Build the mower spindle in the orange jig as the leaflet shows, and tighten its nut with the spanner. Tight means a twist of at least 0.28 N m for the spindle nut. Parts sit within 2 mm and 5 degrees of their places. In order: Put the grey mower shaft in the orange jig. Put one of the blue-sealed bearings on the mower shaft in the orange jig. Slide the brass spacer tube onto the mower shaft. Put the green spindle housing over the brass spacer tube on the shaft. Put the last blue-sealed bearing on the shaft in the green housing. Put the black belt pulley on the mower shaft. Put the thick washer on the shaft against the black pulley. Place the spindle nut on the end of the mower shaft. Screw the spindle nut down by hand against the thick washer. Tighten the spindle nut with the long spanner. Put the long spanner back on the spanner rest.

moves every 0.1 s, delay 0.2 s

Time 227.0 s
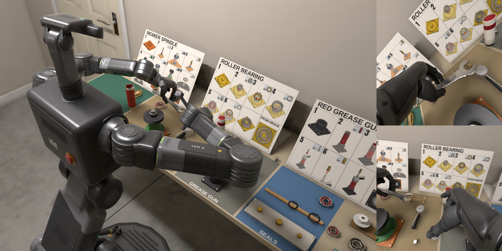C541 R502725510470584545581497559070t515489623i515605624m507543574r490540566l479539559e535677405 L472732559501600501420501440014t515468624i523439625m506439625r490458556l478458551e378692571

R469505507504507503500 L473492502500505500500
R475503503503506502500e494513532 L479496501499504501500
R474503502502505502500e496483544 L481496501500503501500
R470504503502506502500e492461561 L478499501500504500500
R467506505503507502500e482472566 L475502502500504500500
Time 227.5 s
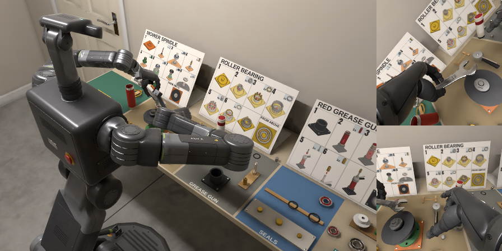C541 R482728518474577558590498543070t515489623i515605624m507543574r490540566l479539559e533685434 L453725561500600500413500450014t515468624i523439625m506439625r490458556l478458551e355686571

R467508507503507502500e478496556 L477505502499504500500
R472508509502506502500e478510543 L484506500
R481507512501504502500e480507532 L493505499500501500500
R487509515500503501500e483499528
R491509517e484498523 L501500499
